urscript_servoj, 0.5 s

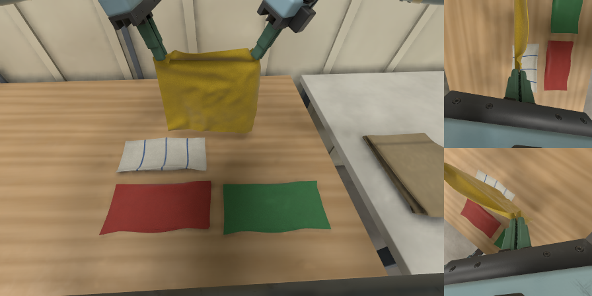R joints 136 28 -97 74 -63 75 0, 612 -105 1121, 15 40 -91, 72 -67 -17, 2. L joints 131 19 -88 59 110 -94 -61, 613 105 1124, 1 -25 -97, -97 24 -7, 2. Torso joints 421. Base. Head -3 50. Camera 183 -4 1323, 64 -3 -77, -5 -100 0
servoj([2.3697, 0.4942, -1.6896, 1.2896, -1.1051, 1.3091, -0.0025]) # right
rq_move(250) # right
servoj([2.2945, 0.3316, -1.5345, 1.0347, 1.9210, -1.6440, -1.0657]) # left
rq_move(250) # left
set_torso([0.421])
set_base([0.000, 0.000, 0.0000])
set_head([-0.0502, 0.8807])

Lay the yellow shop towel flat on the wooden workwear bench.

servoj([2.3713, 0.4929, -1.6908, 1.2887, -1.1066, 1.3116, -0.0007]) # right
rq_move(255) # right
servoj([2.2952, 0.3323, -1.5354, 1.0340, 1.9197, -1.6463, -1.0671]) # left
rq_move(254) # left
set_base([-0.007, 0.078, 0.0005])
